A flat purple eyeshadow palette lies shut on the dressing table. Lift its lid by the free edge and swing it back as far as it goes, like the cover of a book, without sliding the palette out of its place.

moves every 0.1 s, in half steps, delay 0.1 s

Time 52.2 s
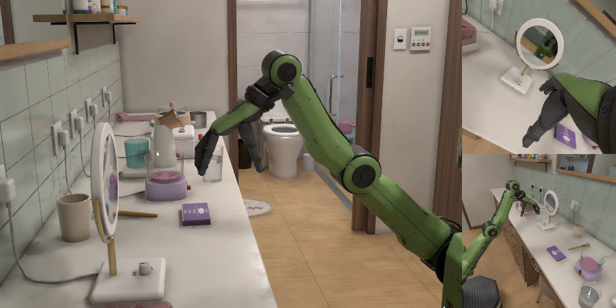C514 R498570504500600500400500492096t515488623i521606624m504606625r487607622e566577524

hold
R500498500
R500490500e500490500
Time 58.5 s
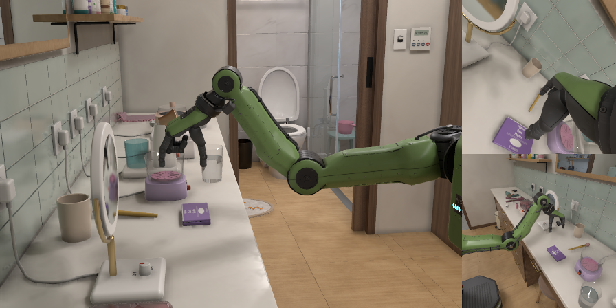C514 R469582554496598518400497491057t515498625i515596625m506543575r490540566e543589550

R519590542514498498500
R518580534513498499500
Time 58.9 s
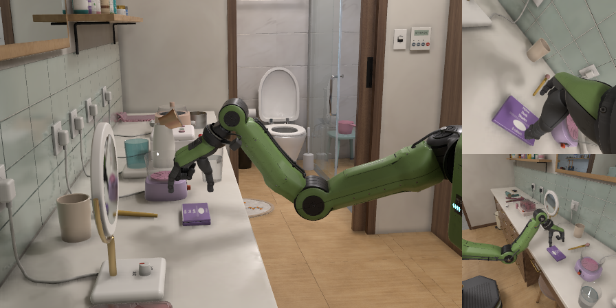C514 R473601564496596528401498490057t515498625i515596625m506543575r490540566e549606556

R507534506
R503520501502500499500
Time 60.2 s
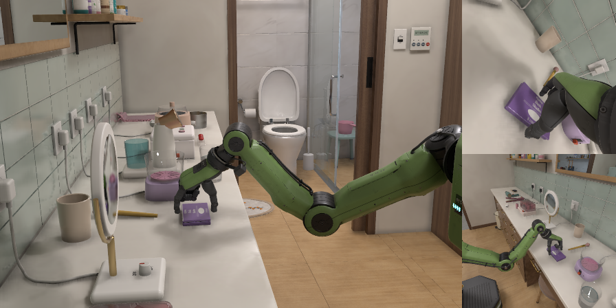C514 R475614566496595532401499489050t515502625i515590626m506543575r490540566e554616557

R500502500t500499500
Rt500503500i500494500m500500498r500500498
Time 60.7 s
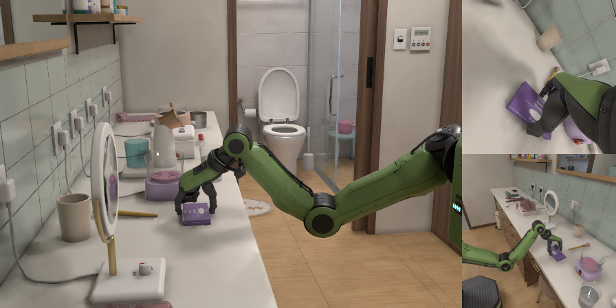C514 R475615566496595532401499489045t515505625i515587625m506543572r490540564e555616557

R496494500496500484500m500500497r500500497
R496494500495500478500m500500497r500500497
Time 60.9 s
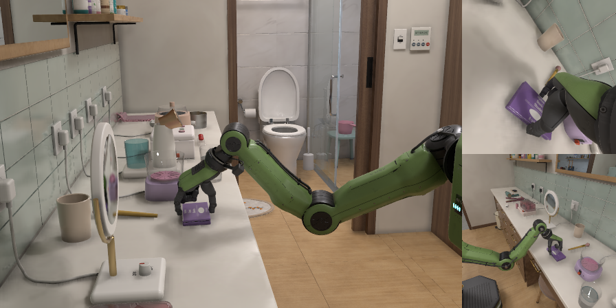C514 R475615566500595531401504489044t515506625i515587625m506543571r490540562e554615557

R494492500493502473500i501493500m501500497r500500497
R492492501492502471500
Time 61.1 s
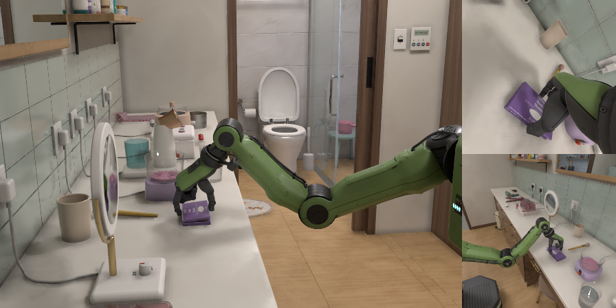C514 R474614566509595529401512489044t515506625i515587625m506543569r490540560e551610556

R492492501490502472500m500500497r500501498
R492494501491504473500
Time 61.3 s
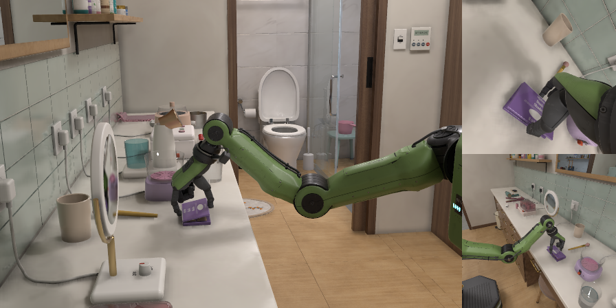C514 R474613566520595526403523490044t515506625i515586625m507544567r490540559e548603556

R492494501490504476500
R492494501491504478500m500501499r500501499
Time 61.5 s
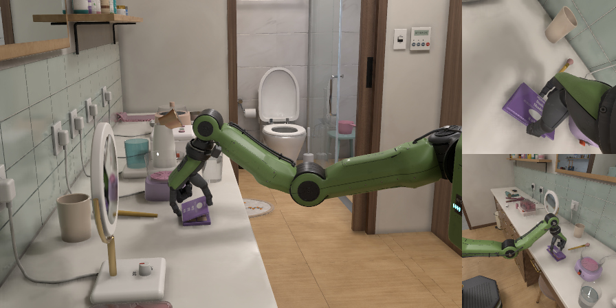C514 R474612566529593522406532490044t515506625i515586625m506544565r490541558e545595555

R493496503491504482500
R496496502493504488500
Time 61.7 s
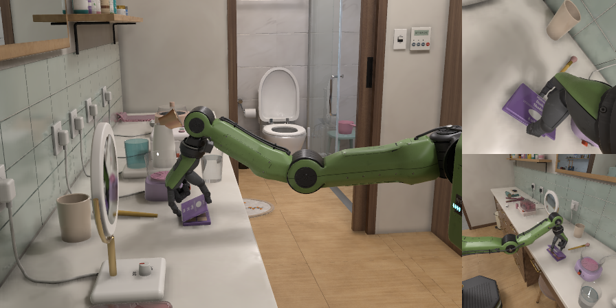C514 R473612566537591518408539490044t515506625i515586625m506544565r490542557e544587555

R498498501495504493500
hold
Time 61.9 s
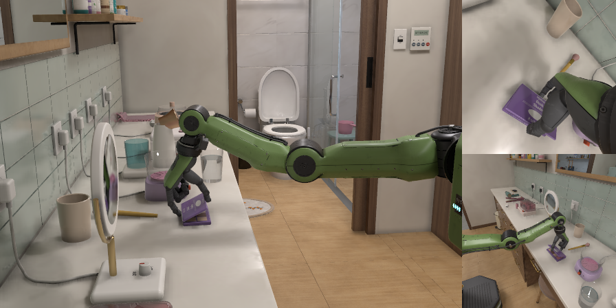C514 R473611566541590516410542491045t515506625i515587625m506544565r490542557e543580555

R500500500500500500500
hold
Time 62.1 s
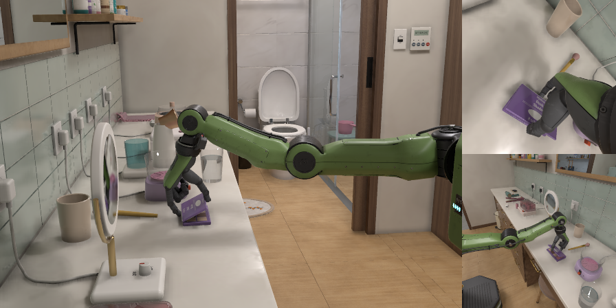C514 R473611566541590515410543491045t515506625i515587625m506544565r490542557e543578555

hold
R500500500501498502500t501505500i500495500
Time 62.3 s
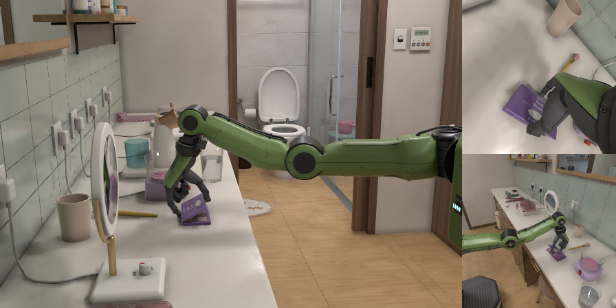C514 R473611566541590515410543491045t515506625i515587625m506544565r490542557e543579555

R502498499504498505500t500502500i500498500
R504496498507496512500t500499500i500501500
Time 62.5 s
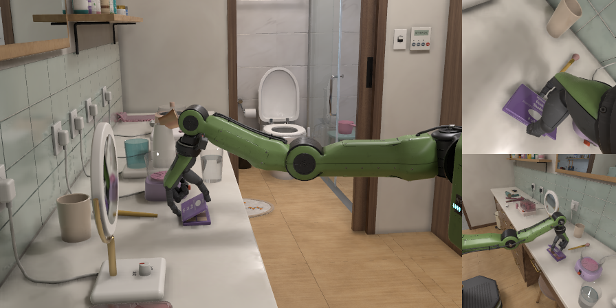C514 R473611566540590516410542490045t515506625i515587625m506544565r490542557e543579555

R503494497509496522500t500498500i500502500
R506496498511496528500t500497500i500503500
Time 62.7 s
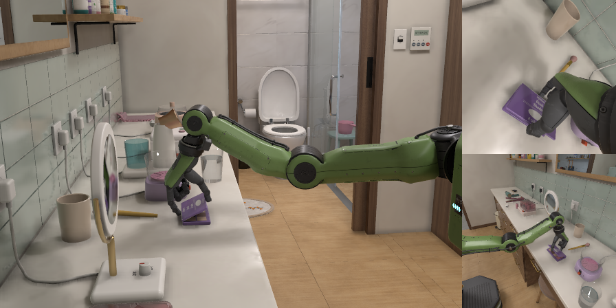C514 R473611566535592519408537490046t515505625i515588625m506544565r490542557e543584555

R507496497513496531500t500499500i500501500
R510498498512496534500i500501500m500499504r500499504
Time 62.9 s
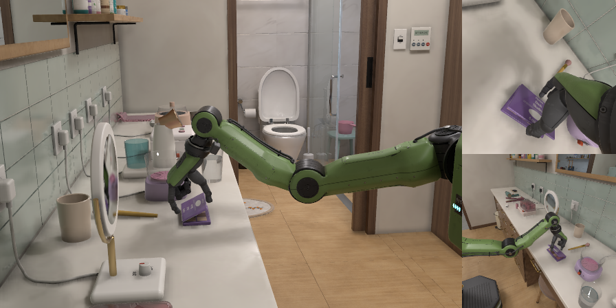C514 R473611566524594524404527490049t515503625i515590625m506544565r490542557e545593555

R513500499510498535500t500503500i500498500m500499510r500498509
R511500500508498536500t500504500i500495500m500499508
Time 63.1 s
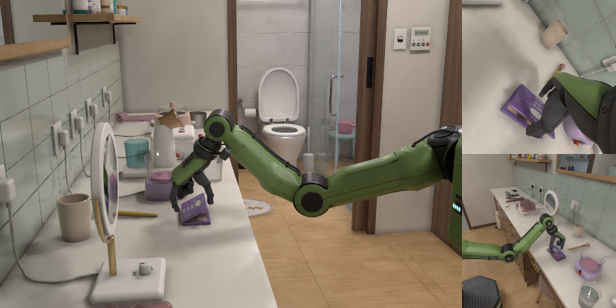C514 R474610565511595528402515490048t515503625i515590625m506544567r490541559e548602556

R510500498509500537500t500502500i500497500m500500505
R508500499507500538500t500502500i500497500
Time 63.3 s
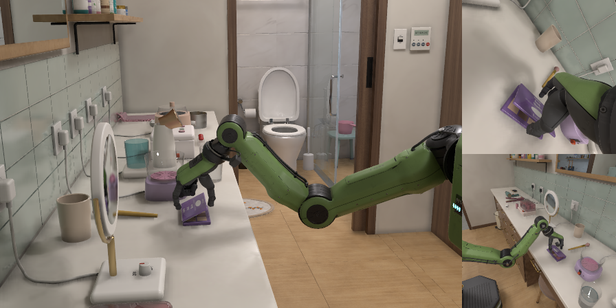C514 R474610566498595531401502489044t515506625i515586625m506543573r490540565e551610557

R508500499505502537500t500507500i500493500m500500499r500500499
R506498500503502538500t500504500i500497500m500501500r500500501
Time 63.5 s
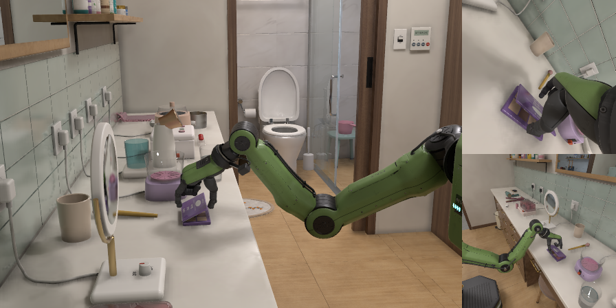C514 R475610566485593533401487489042t515507625i515585625m506543574r490540566e555617558

R506498500500502537500t500503500i500496500m500500501r500500501
R504498500497502536500t500499500i500499500m500500501r500500501
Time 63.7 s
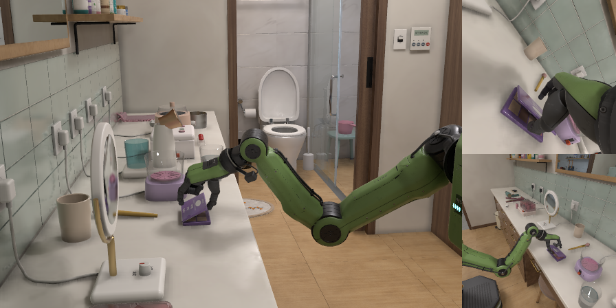C514 R475610566472590533404474490037t515511625i515582625m506544574r490540566e560623560

R504496500497502536500t500503500i500495500m500500499r500500499
R504494500496500532500t500502500i500497500m500501500r500500499
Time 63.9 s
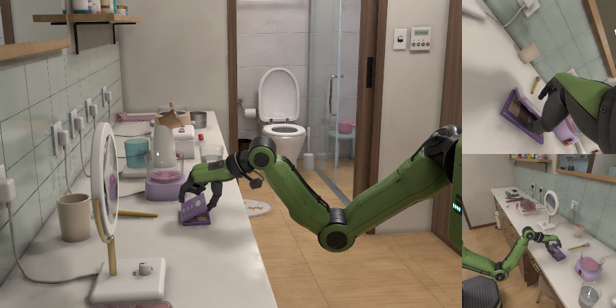C514 R475610566461586532408461491036t515511625i515580625m506543574r490540566e564628561

R504492500496500528500t500504500i500495500m500500501r499500500
R502492499496500521500t500504500m500500501r500500501
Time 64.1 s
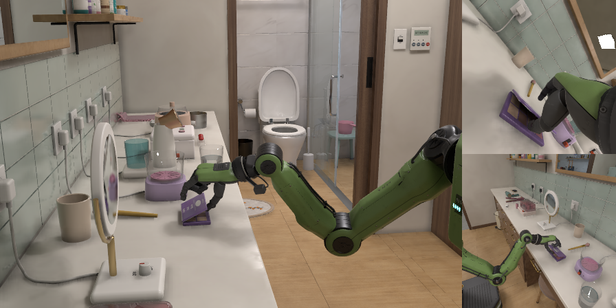C514 R475609566453583531412453492034t515512625i515578625m506544574r490540566e569632564

R502492499495500515500t500504500i500495500
R500492500498500510500t500504500
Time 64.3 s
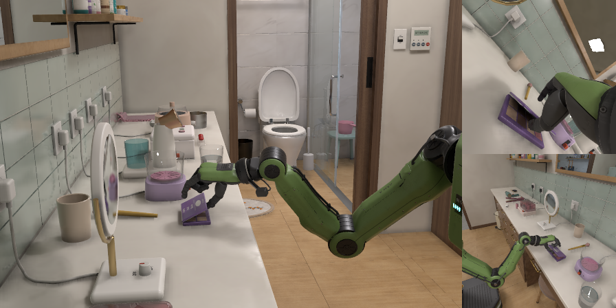C514 R475608566445578529417445493029t515515625i515575625m506544575r490540566e572634565

R500492500499500507500t500504500i500495500
R500494500498500505500t500505500
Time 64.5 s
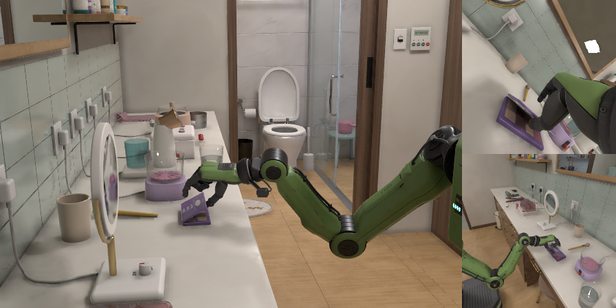C514 R475607566443577529419442493026t515517625i515573625m506544575r490540566e573635566

R498494501t500505500i500495500
R498494501t500505500
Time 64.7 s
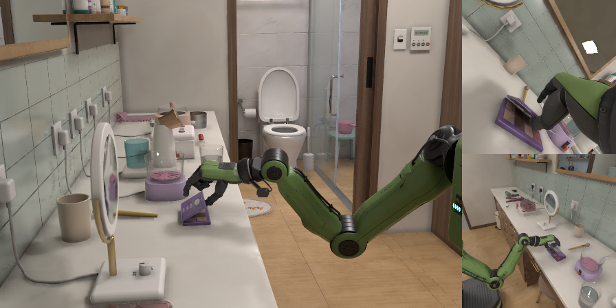C514 R475606566441576528420441494022t515520625i515570625m506544575r490540566e573635566

Rt500505500i500495500
R499496498t500505500i500496500
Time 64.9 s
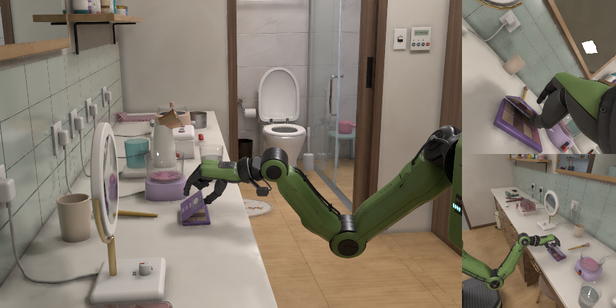C514 R475606566441576528420441494018t515522625i515568626m506544575r490540566e573635566

R499496498498500501500t500506500i500495500
R497496499t500506500i500496500
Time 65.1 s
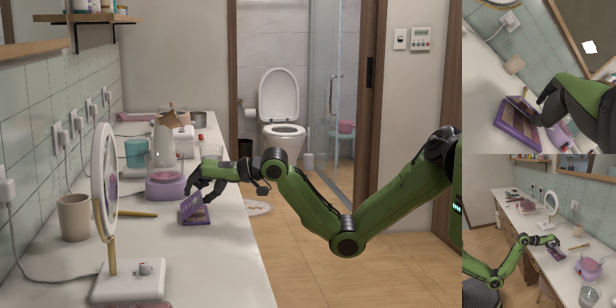C514 R475605566441576528420441494014t515525625i516565626m506544575r490540566e573635566

Rt500506500i500494500
R500498500t500506500i501494500
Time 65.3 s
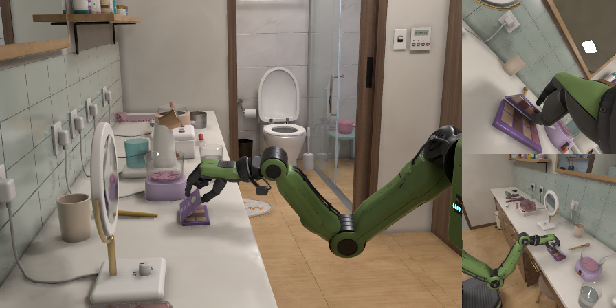C514 R474605566441576528420440494009t515529625i516562626m506544575r490540566e572635566

R500498500t500506500
Rt500506500i500497500
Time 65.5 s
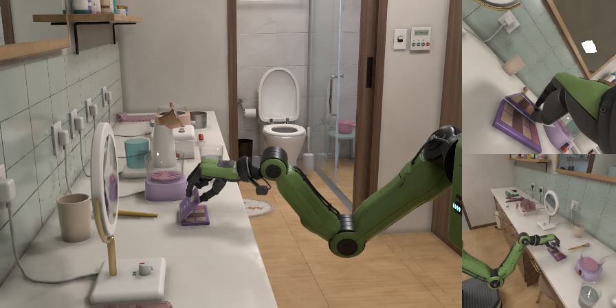C514 R474605566441576528420440494004t515532625i516558626m506544575r490540566e572634566

R500498500498500501500t500505499i500496499m500500499r500500499
Rt500509497i501492497m500500497r500500497
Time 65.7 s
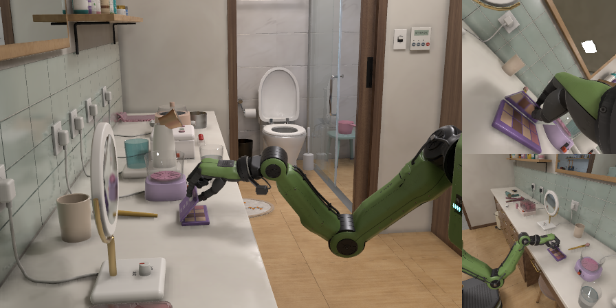C514 R474605566441576528420440494000t515535625i516557626m506544575r490540566e572634566

Rt500502500i500501500m500499500r500500499
Rm500500501r500500501
